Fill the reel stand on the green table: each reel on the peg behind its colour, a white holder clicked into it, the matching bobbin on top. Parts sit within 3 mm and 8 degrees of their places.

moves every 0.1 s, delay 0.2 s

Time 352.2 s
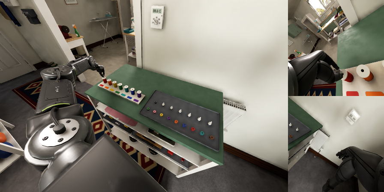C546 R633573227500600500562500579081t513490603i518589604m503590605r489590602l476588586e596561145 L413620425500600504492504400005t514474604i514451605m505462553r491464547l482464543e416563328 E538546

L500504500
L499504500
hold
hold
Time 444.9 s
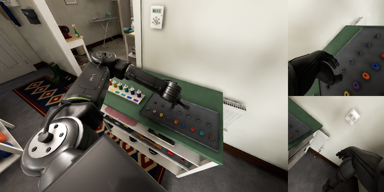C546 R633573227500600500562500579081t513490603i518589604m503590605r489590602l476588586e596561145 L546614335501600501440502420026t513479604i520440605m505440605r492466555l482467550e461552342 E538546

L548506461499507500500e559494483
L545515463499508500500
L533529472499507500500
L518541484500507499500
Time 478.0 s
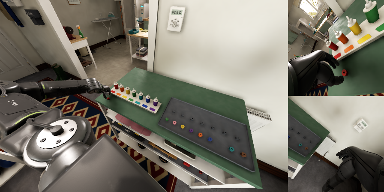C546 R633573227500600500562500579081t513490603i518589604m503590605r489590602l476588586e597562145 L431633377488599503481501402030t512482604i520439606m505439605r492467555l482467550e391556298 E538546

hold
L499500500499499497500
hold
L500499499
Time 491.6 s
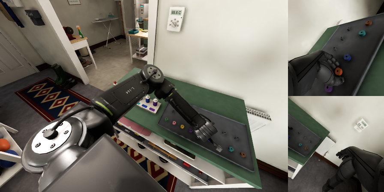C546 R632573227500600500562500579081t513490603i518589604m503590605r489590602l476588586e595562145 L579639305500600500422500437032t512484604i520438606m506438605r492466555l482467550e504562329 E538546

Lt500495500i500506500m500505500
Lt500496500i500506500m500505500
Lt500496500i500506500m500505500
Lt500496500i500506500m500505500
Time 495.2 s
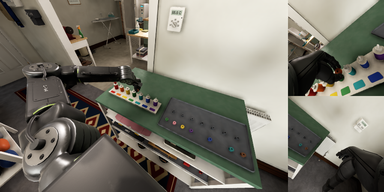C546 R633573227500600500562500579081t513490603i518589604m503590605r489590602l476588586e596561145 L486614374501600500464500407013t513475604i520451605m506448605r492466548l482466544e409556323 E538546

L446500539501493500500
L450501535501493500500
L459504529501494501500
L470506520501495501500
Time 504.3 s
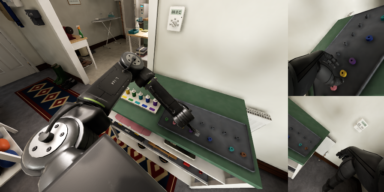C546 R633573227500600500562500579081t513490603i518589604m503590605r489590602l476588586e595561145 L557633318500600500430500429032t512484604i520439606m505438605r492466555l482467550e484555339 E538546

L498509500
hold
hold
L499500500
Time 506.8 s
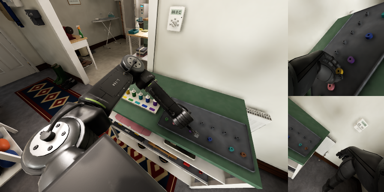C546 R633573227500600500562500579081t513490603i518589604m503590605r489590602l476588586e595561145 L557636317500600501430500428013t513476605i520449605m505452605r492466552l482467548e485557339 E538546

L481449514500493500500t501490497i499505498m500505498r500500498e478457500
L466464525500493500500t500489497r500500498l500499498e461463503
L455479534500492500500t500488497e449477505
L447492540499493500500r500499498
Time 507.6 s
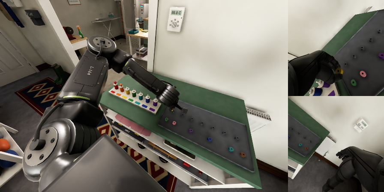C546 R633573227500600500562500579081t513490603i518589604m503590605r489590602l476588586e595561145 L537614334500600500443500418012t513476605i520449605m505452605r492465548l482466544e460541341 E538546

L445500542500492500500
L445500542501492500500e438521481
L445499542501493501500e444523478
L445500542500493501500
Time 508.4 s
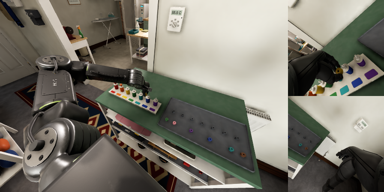C546 R633573227500600500562500579081t513490603i518589604m503590605r489590602l476588586e596561145 L502614362500600499457500410012t513476605i520449605m505452606r491464547l482465543e418552330 E538546

L446500541501493500500
L448500540501493501500
L452501536500494501500
L461502529500494500500
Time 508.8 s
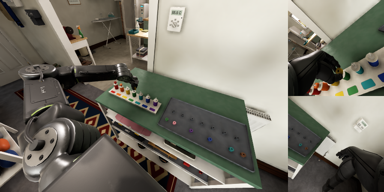C546 R633573227500600500562500579081t513490603i518589604m503590605r489590602l476588586e596561145 L481614379501600500466500406012t513476605i520449605m505452606r491464547l482465543e408557322 E538546

L471504521
L484504512501497500500
L493502505
Lt500491497i500504499m500505497
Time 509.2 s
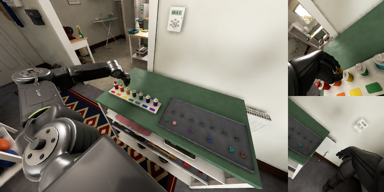C546 R633573227500600500562500579081t513490603i518589604m503590605r489590602l476588586e596561145 L469615388501600499471499404012t513476605i520449605m505452606r491464547l482465543e405558318 E538546

Lt500492498m500504498
hold
Lr500500501
Li499503499
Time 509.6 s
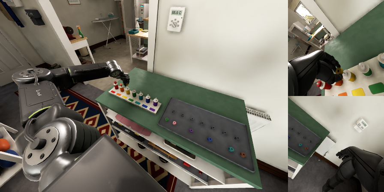C546 R633573227500600500562500579081t513490603i518589604m503590605r489590602l476588586e596561145 L468616390500600500473500404012t513476604i520449605m505452605r491464547l482465543e404558318 E538546

L500499498
L501499498
hold
hold
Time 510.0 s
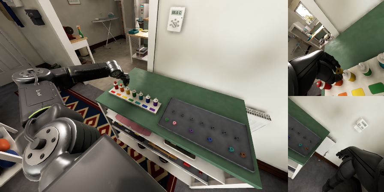C546 R633573227500600500562500579081t513490603i518589604m503590605r489590602l476588586e596561145 L468616389500600500473500404012t513476605i520449605m505452605r491465548l482465543e404558318 E538546

hold
L499501500
L499503500
L499506500
L499508500
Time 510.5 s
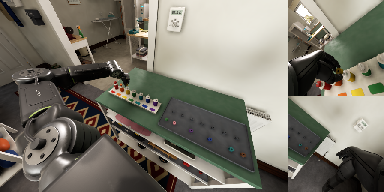C546 R633573227500600500562500579081t513490603i518589604m503590605r489590602l476588586e596561145 L468616390500600500473500404012t513476605i520449605m505452605r491464548l482465543e405558319 E538546

L499510500
L499512499
L500512499
L500510499
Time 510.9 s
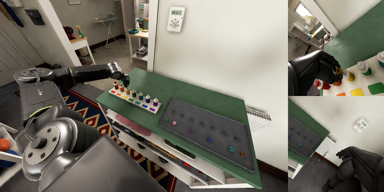C546 R633573227500600500562500579081t513490603i518589604m503590605r489590602l476588586e596561145 L468619390500600500473500404012t513476605i520449605m505452605r491464548l482465543e405558319 E538546

hold
L499502499
Lt500491498
Lt500490497i500504499m500505497
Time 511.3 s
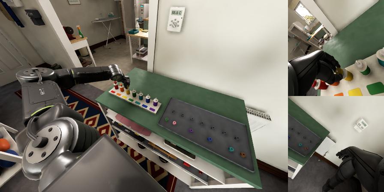C546 R633573227500600500562500579081t513490603i518589604m503590605r489590602l476588586e596561145 L468622390500600500473500404012t512476605i520449605m505452605r491464548l482465543e406559320 E538546

Lt500489497i500505499r500499499
Lt500491498i500503499m500504498
Lt500497500i499501500m500501500r500500499
Lt500501500i499499500m500500501r500501501
Lt500501500i499498500m500499500
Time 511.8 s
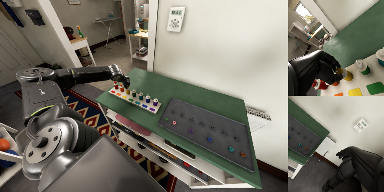C546 R633573227500600500562500579081t513490603i518589604m503590605r489590602l476588586e596561145 L468622390500600500473500404012t512476604i520449605m505452604r491464548l482465543e406559320 E538546

Lt500502500i500498500m500498500
Lt500502500i500497500m500497500
Lt500506500i500494500m500492500r500500501l500500501
Lt500507500i500492500m500488500r500500503l500501503
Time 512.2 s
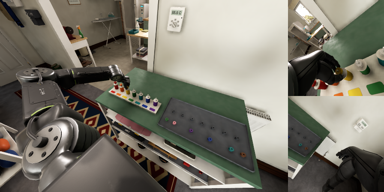C546 R633573227500600500562500579081t513490603i518589604m503590605r489590602l476588586e596561145 L468622390500600500473500404016t512478605i519447605m505451605r492465548l482465543e406559320 E538546

Lt501504500l500501502
Lr500501502l500501504
Lr500500502l500501503
Ll500501503
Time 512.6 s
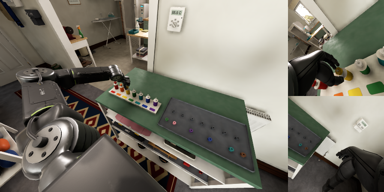C546 R633573227500600500562500579081t513490603i518589604m503590605r489590602l476588586e596561145 L468622390500600500473500404031t512484605i520440605m505440605r492465551l482466545e406559320 E538546

Lm501500500r500500502l501501502
Ll501500501
L500497499r500500502l501500501
L500489498500501500500
L504480495500503500500r500500501l500500501
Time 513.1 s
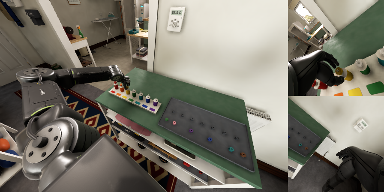C546 R633573227500600500562500579081t513490603i518589604m503590605r489590602l476588586e596561145 L468622390500600500473500404032t513484605i520439605m506438605r492465553l482467549e406559320 E538546

L516478485500504500500r500501501
L530481473500505500500
L542487463500506500500
L548493458500507500500
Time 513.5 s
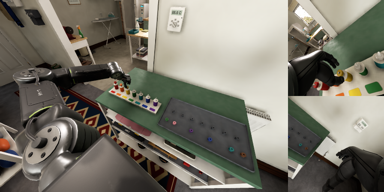C546 R633573227500600500562500579081t513490603i518589604m503590605r489590602l476588586e596561145 L471616387500600500470500405032t513484605i520439605m506438605r492466555l482467550e405558319 E538546

L550498456500507500500
Re501500500 L550500455500507500500e521491519
L551500455499507500500
L551499455499507500500
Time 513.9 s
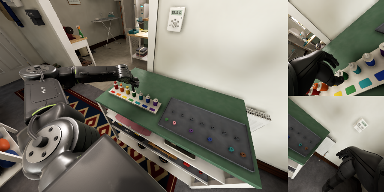C546 R633573227500600500562500579081t513490603i518589604m503590605r489590602l476588586e596561145 L485614375500600501463500407032t513484605i520439605m506438605r492466555l482467550e408557322 E538546

L551500455499507500500
L550500455500507499500e541489525
L550499455500507499500e547488525
L550499455500507499500e554488523
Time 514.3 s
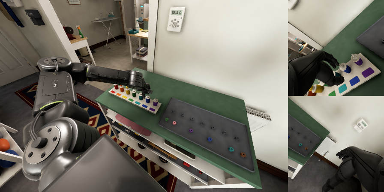C546 R633573227500600500562500579081t513490603i518589604m503590605r489590602l476588586e596561145 L505614358499600500455500411032t513484605i520439605m506438605r492466555l482467550e418554330 E538546

L551500455499507500500
L550502456499507500500
L548508457499507500500
L543517460500507499500
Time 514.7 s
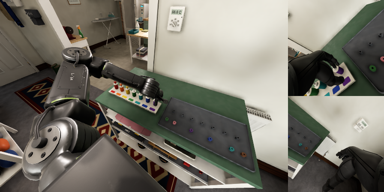C546 R633572227500600500562500579081t513490603i518589604m503590605r489590602l476588586e596561145 L522613342499600501448500415032t513484605i520439605m506438605r492466555l482467550e436549338 E538546

L530532473500507499500e546516506
L514543486500506499500e528520503
L503544496499505499500e511521502
L497536500500504499500
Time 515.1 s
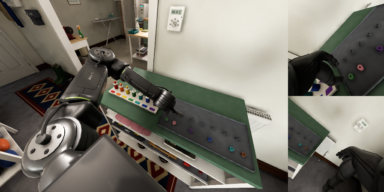C546 R633573227500600500562500579081t513490603i518589604m503590605r489590602l476588586e595562145 L536621330499600501441500419032t513484605i520439605m506438605r492466555l482467550e456551343 E538546

L497521501
hold
hold
L499500500
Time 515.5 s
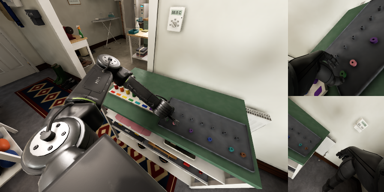C546 R633573227500600500562500579081t513490603i518589604m503590605r489590602l476588586e596561144 L537633329500600500438500422032t513484605i520439605m506438605r492466555l482467550e460558343 E538546

hold
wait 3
L498500501
hold
hold
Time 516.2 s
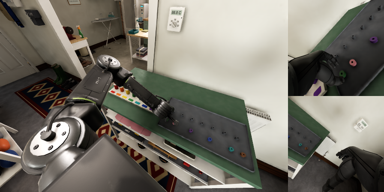C546 R633573227500600500562500579081t513490603i518589604m503590605r489590602l476588586e595561145 L536633330500600500438500422032t513484605i520439605m506438605r492466555l482467550e460558343 E538546

hold
hold
L499506500
L498512500
L498516500
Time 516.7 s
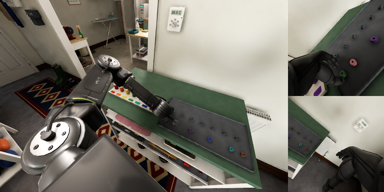C546 R633573227500600500562500579081t513490603i518589604m503590605r489590602l476588586e595561145 L536633330500600501438500422032t513484605i520439605m506438605r492466555l482467550e459558343 E538546

L498514499
L499509499
hold
L499501500
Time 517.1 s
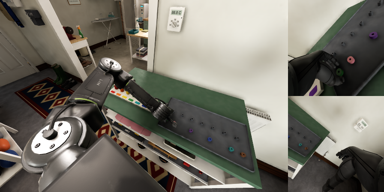C546 R633573227500600500562500579081t513490603i518589604m503590605r489590602l476588586e595561145 L536638330500600500438500422032t513484605i520439605m506438605r492466555l482467550e460561343 E538546

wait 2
Lt500494500i500505500m500505500
hold
Li500505500m500505500
Lt500495500i500505500m500505500
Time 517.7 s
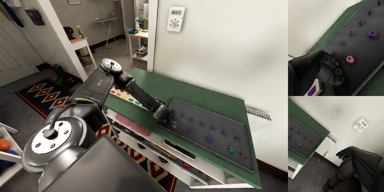C546 R633573227500600500562500579081t513490603i518589604m503590605r489590602l476588586e595561145 L536639330500600500438500422030t513483605i520439605m506439605r492466555l482467550e460562343 E538546

Lt500495500i500505500m500505500
Li500505500m500505500
Li500505500m500505500
Lt500497499i500501500m500501500
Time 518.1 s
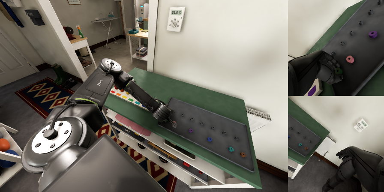C546 R633573227500600500562500579081t513490603i518589604m503590605r489590602l476588586e595561145 L536639330500600501438500422017t513476605i520446605m506446605r492466555l482467550e460562343 E538546

Lt500491498i500503499m499502499r500500499l500500499
Lt501487496i499504498m499503498r500500497l501500498
L499495500i499505498m499504498
L499485500500499500500t501488497i499507498m500506498l501500498
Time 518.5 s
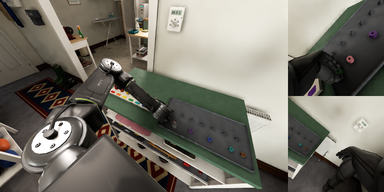C546 R633573227500600500562500579081t513490603i518589604m503590605r489590602l476588586e595561145 L536639330500600501438500422015t513475605i520448606m506447606r492466555l482467550e460562343 E538546

L499471500500497500500r500500498l501500498e497483501
L499457499500496500500t501490497r500500498e496474500
L495449502500495500500t501489497r500500498l500500498e491470499
L489446508500494500500e480470498
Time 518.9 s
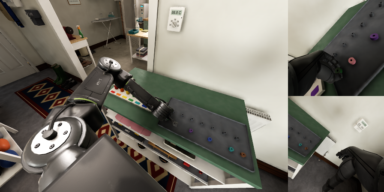C546 R633573227500600500562500579081t513490603i518589604m503590605r489590602l476588586e595561145 L536635330500600501439500421013t513474605i520448606m505448605r492466552l483467548e459560343 E538546

L478455519500494500500r500500498l500500498e468477495
L466471531499493500500e454487492
L456486540499493500500e442496489
L451495544500493500500r500499498l500499499
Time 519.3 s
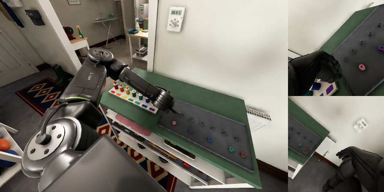C546 R633573227500600500562500579081t513490603i518589604m503590605r489590602l476588586e595561145 L533618333500600501444501417013t513474605i520448606m505448605r492466550l483467546e453550342 E538546

L450498545500494501500
L450500545500494501500
L450499545500494500500
L450499545501493500500
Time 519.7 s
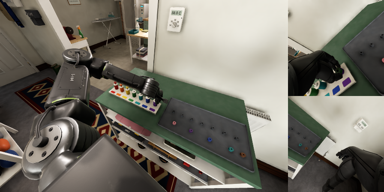C546 R633574227500600500562500579081t513490603i518589604m503590605r489590602l476588586e596561144 L518614347500600500451500413013t513474605i520448606m505448605r492466548l482467544e434551338 E538546

L450499545501493500500r499499499l500499499
L450500544501493501500
L452501543500494500500
L455501541500494500500
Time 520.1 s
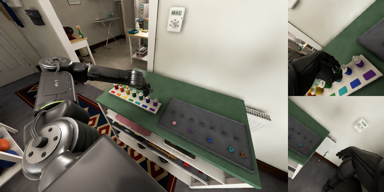C546 R633574227500600500562500579081t513490603i518589604m503590605r489590602l476588586e596561145 L502614363500600500458500409013t513474605i520448606m505448605r492465548l482466544e418554330 E538546

L461502535501495500500
L470504527501496501500
L480504517
hold
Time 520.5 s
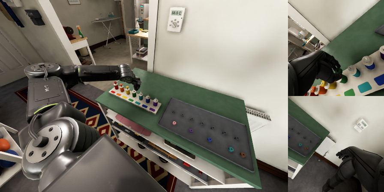C546 R633574227500600500562500579081t513490603i518589604m503590605r489590602l476588586e596561145 L486615378500600499464500407013t513474605i520448606m505448605r491465547l482465543e410557324 E538546

hold
hold
hold
hold
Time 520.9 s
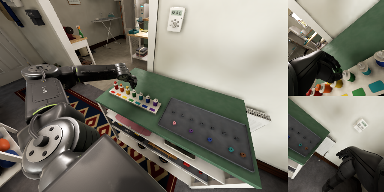C546 R633574227500600500562500579081t513490603i518589604m503590605r489590602l476588586e596561144 L481616382500600500466500406013t513474605i520448606m505448605r491465547l482465543e409557323 E538546

hold
L500500499
hold
hold
L499501498
L499502498
L499502498
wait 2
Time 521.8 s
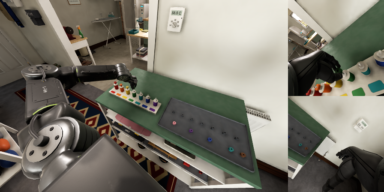C546 R633574227500600500562500579081t513490603i518589604m503590605r489590602l476588586e596561145 L481617382500600500466500406013t513474605i520448606m505448605r491465547l482465543e409557323 E538546

hold
L499500499
L499501500
L499503500
L500506500
L500510499
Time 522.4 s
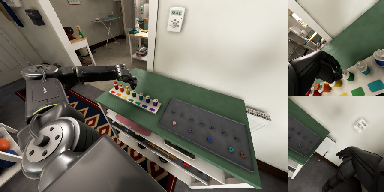C546 R633574227500600500562500579081t513490603i518589604m503590605r489590602l476588586e596561145 L481617382500600500466500406013t513474605i520448606m505448605r491465547l482465543e409557323 E538546

L499512499
L499512499
L499509499t502489497i498507498r500499500l500499500
L500506499
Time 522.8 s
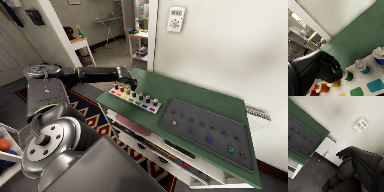C546 R633574227500600500562500579081t513490603i518589604m503590605r489590602l476588586e596561145 L481621382499600500466500406013t513474605i520448606m505448605r491465547l482465543e409558323 E538546

L499503499
hold
hold
Lt501491498i499506499m500503499
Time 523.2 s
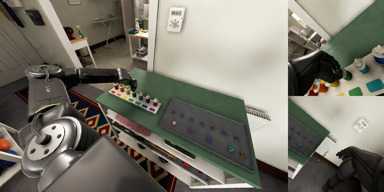C546 R633574227500600500562500579081t513490603i518589604m503590605r489590602l476588586e596561145 L481622382500600500466500406013t513474605i519448606m505449605r491464547l481465543e410558324 E538546

Lt500497499i500502499m500501499
Lt500501500i500499500m500499500
Lt500501500i500498500m500499500
L499501499t500502500i500498500m500498500
Lt500502500i500498500m500497500
Lt500505500i500495500m500494500r500501501l500501501
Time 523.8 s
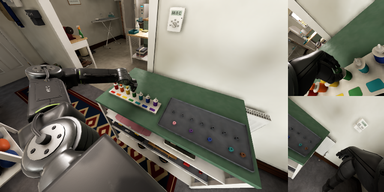C546 R633574227500600500562500579081t513490603i518589604m503590605r489590602l476588586e596561145 L481623382500600500466500406016t513476605i520446606m505448605r491464547l481464543e410558324 E538546

Lt500507500i500493500m500492501r500500503
Lr500501503l500501503
Lm500496500r500501506l501502505
Lt500501500l501501503
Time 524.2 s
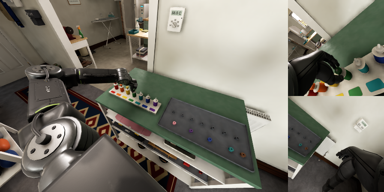C546 R633574227500600500562500579081t513490603i518589604m503590605r489590602l476588586e596561145 L481623382500600500466500406025t513480605i520442606m505442605r491465548l481465544e410558324 E538546

Lr500501504l500500502
Lr500500502l500500501
hold
L500497499r500500501l500500501
L501489499l501500501
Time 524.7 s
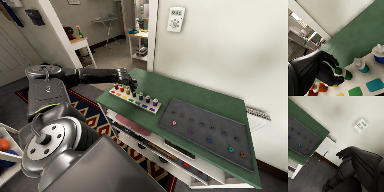C546 R633574227500600500562500579081t513490603i518589604m503590605r489590602l476588586e596561145 L481623382500600500466500406032t513483605i520438606m505438605r491466555l482467548e410558324 E538546

L504481496500502499500
L516478487500503500500
L531480476500505500500l500500501
Re501500500 L545487467500506500500e519490516
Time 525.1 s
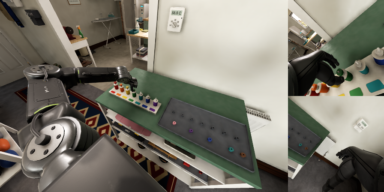C546 R633574227500600500562500579081t513490603i518589604m503590605r489590602l476588586e596561144 L482619381500600500465500406032t513483605i520438606m505438605r492466555l482467549e409558323 E538546

L552493462500507500500e526487520
L554498460500507500500
L554499459500507500500
L554499459500507500500
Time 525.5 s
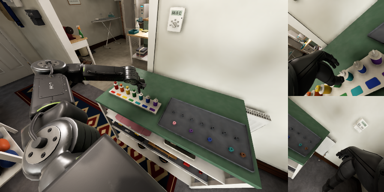C546 R633573227500600500562500579081t513490603i518589604m503590605r489590602l476588586e596561145 L497614370500600500458500409032t513483605i520438606m505438605r492466555l482467550e414555327 E538546

L554499460499507499500e548489523
L554500460499507499500e552488521
L554500460499507499500
L553500459500507500500
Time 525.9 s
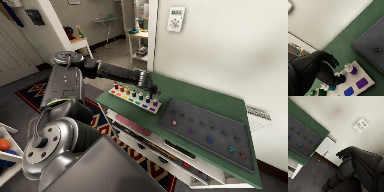C546 R633573227500600500562500579081t513490603i518589604m503590605r489590602l476588586e596562145 L516614356500600500451500413032t513483605i520438606m505438605r492466555l482467550e429551336 E538546

L554499459500507500500
L554499459500507500500e563496508
L554499460500507499500e562498504
L553500460500507499500e563499499
